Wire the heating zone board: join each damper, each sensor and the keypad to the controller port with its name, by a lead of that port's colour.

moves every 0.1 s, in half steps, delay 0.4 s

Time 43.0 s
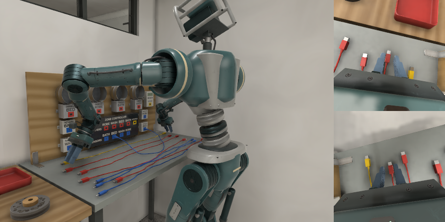C507 R512589633533582547582500443025e557503595 L398589470467582453418500558025e425498436

R500518500500502500500 L500520500
R500512498 L500512500
R500506500 L500506500
hold
hold
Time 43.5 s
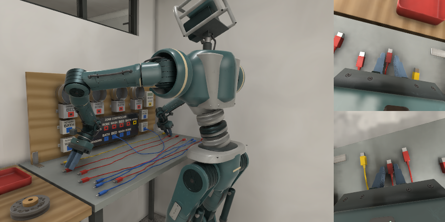C507 R512596633533582547582500442025e554508594 L398596470467582453418500557025e425502439

R500500500500500500475 L500502500500500500475
hold
hold
L500502500
hold
hold
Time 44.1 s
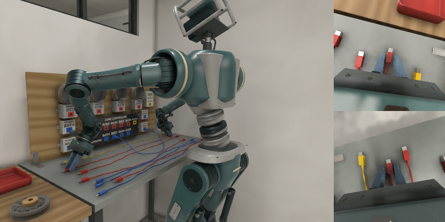C507 R512596633533582547582500442023e554509593 L398596470467582453418500557024e425503439

R497478494500498500500 L503482504
R490456488500496500500 L505464507500502500500
R475438472500484500500e508452511 L506456509500514500500
R462434456500472500500e506446509 L506458509500526500500
R451444441500466500500 L508460509500530500500
R446464434500464498500 L510464508500530498500
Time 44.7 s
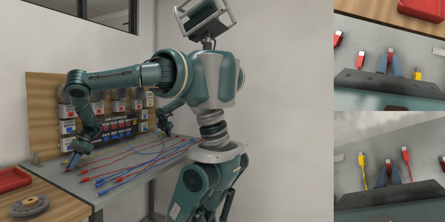C507 R512593632533582547582500443014e555505594 L398594471467582453418500557014e425501438

R444480433500464498500 L511468506500532500500e504490467
R442488435500464500500 L513472506500532500500e506494462
R444490437500464502500 L517474505500532500500
R447490438500464500500 L517474505500532500500
R447490438500462500500 L517476505500530500500
